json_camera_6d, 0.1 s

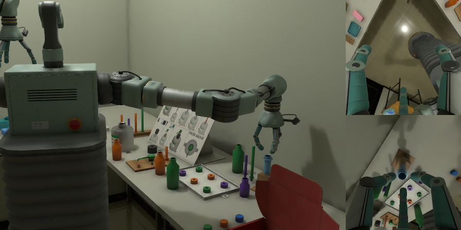R 369 125 1492, 0 97 26, -76 17 -63, 38, tips 0 -27 146, 24 13 146, -24 13 146. L -658 -218 1605, -1 97 26, 98 -4 18, 142, tips 0 82 147, 71 -41 147, -71 -41 147. Base. Camera 687, 1 -97 -26
{"right": {"position": [0.369, 0.125, 1.492], "rotation": [0.654, 0.199, -0.730, -0.757, 0.167, -0.632], "gripper": 0.038, "thumb": [0.000, -0.027, 0.146], "index": [0.024, 0.013, 0.146], "middle": [-0.024, 0.013, 0.146]}, "left": {"position": [-0.658, -0.218, 1.605], "rotation": [-0.187, -0.257, 0.948, 0.982, -0.042, 0.182], "gripper": 0.142, "thumb": [0.000, 0.082, 0.147], "index": [0.071, -0.041, 0.147], "middle": [-0.071, -0.041, 0.147]}, "base": [0.000, 0.000, 0.000]}

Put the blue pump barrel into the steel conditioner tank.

{"right": {"position": [0.368, 0.147, 1.500], "rotation": [0.653, 0.200, -0.730, -0.757, 0.167, -0.632], "gripper": 0.039, "thumb": [0.000, -0.027, 0.146], "index": [0.024, 0.013, 0.147], "middle": [-0.024, 0.013, 0.147]}, "left": {"position": [-0.658, -0.218, 1.605], "rotation": [-0.187, -0.257, 0.948, 0.982, -0.043, 0.182], "gripper": 0.142, "thumb": [0.000, 0.082, 0.147], "index": [0.071, -0.041, 0.147], "middle": [-0.071, -0.041, 0.147]}, "base": [0.000, 0.000, 0.000]}
